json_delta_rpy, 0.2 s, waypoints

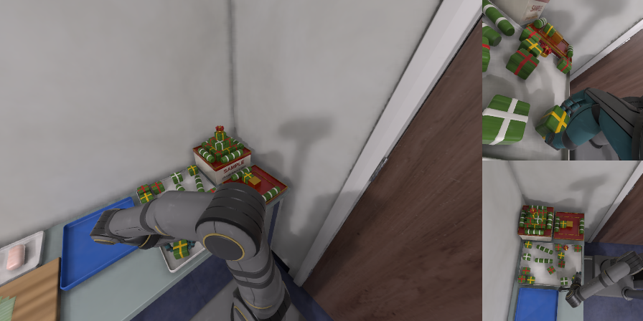R 321 92 35, 0 0 -100, -36 -93 0, 40, tips 13 13 104, 17 65 105, 3 66 105. Base. Camera 7 103 560, 62 -51 -59, -64 -77 0

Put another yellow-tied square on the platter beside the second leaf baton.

{"arm": {"position": {"x": -0.3, "y": -7.1, "z": 3.7}, "grip": 0.28, "thumb": {"thumb_x": 1.0, "thumb_y": 17.0, "thumb_z": -3.0}, "index": {"index_x": 0.0, "index_y": -12.0, "index_z": -2.0}, "middle": {"middle_x": 0.0, "middle_y": -6.0, "middle_z": -1.0}}, "base": {"forward": 0.1, "left": -0.1, "turn_left": 0.0}}
